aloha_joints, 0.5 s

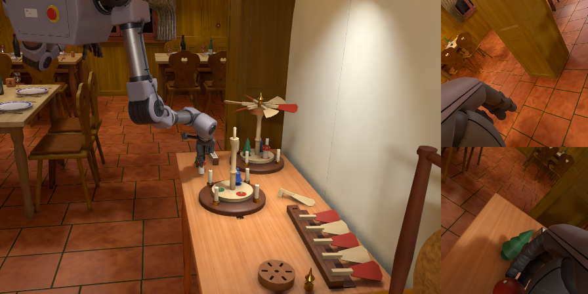R joints -9 11 86 34 -46 -40, 390 -296 884, 0 0 -100, 89 46 0, 34, tips 15 21 124, 23 71 126, 5 70 125, -11 40 59, -27 38 54. L joints 29 27 96 27 -88 3, 593 425 1247, 0 0 -100, -100 0 0, 96, tips 15 12 123, 26 -105 124, 5 -106 125, -16 -106 122, -40 -102 103. Torso joints 797. Base. Camera -984 -980 1526, 86 37 -35, 41 -91 3
[0.510, 0.470, 1.678, 0.466, -1.531, 0.049, 1.00, 0.015, 0.012, 0.123, 0.026, -0.105, 0.124, 0.005, -0.106, 0.125, -0.016, -0.106, 0.122, -0.040, -0.102, 0.103, -0.162, 0.193, 1.505, 0.596, -0.797, -0.692, 0.35, 0.015, 0.021, 0.124, 0.023, 0.071, 0.126, 0.005, 0.070, 0.125, -0.011, 0.040, 0.059, -0.027, 0.038, 0.054, 0.797, 0.000, 0.000, 0.000]

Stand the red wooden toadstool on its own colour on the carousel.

[0.510, 0.470, 1.678, 0.466, -1.531, 0.049, 1.00, 0.015, 0.012, 0.123, 0.026, -0.105, 0.124, 0.005, -0.106, 0.125, -0.016, -0.106, 0.122, -0.040, -0.102, 0.103, -0.282, 0.386, 1.682, 0.443, -0.746, -0.193, 0.20, 0.016, 0.033, 0.122, 0.022, 0.064, 0.124, 0.005, 0.065, 0.124, -0.012, 0.042, 0.056, -0.027, 0.040, 0.051, 0.797, 0.000, 0.000, 0.000]
